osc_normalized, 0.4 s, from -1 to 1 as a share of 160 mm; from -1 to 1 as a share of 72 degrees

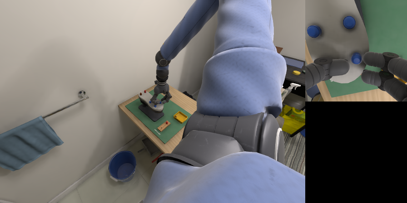R 504 -633 168, 0 0 -100, -41 -91 0, 18, tips 0 -21 158, 15 20 160, -15 19 160. Base. Head -50 44. Camera 108 -72 847, 46 -55 -70, -76 -65 0

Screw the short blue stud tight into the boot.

[-0.003, -0.029, -0.029, 0.001, -0.004, 0.435, 0.77, 0.000, 0.000, 0.000, 0.000, 0.000, 0.000, 0.000, 0.000, 0.000, 0.000, 0.000, 0.000, 0.000, 0.000]
